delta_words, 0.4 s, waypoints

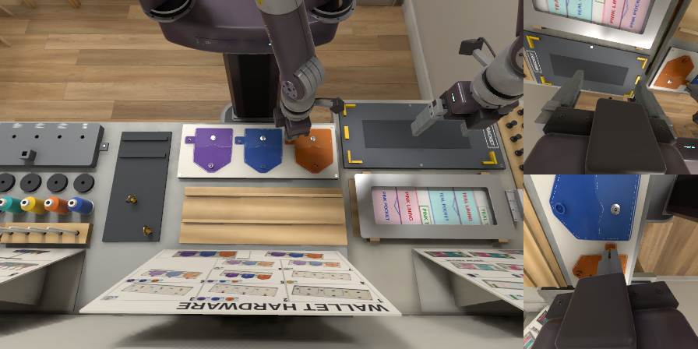R 72 629 321, 0 100 0, -19 0 98, 3. L 373 504 272, 0 100 0, -100 0 1, 94. Base. Camera 682, 0 95 32, 100 0 0

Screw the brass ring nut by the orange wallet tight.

R left 1 down 2 away 1 cw 40 close 3 L right 0 B500500500
